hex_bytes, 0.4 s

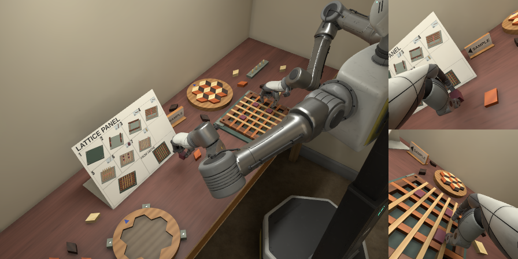R 338 1100 1252, -5 100 2, -76 -5 64, 21, tips 14 25 134, 16 77 135, 7 47 80, -11 44 72. L -67 1081 921, -5 100 3, 83 6 -56, 7, tips 16 -35 133, 17 -71 135, 7 -47 70, -11 -45 61. Base. Camera 1966, -1 71 70, 100 2 0

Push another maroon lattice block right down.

43B8666BA800800800CBE800800800800800800800800800800800800B4D9627DA7F382FBC0FFF8008008008008008008007F47F58007ED7EF800800800
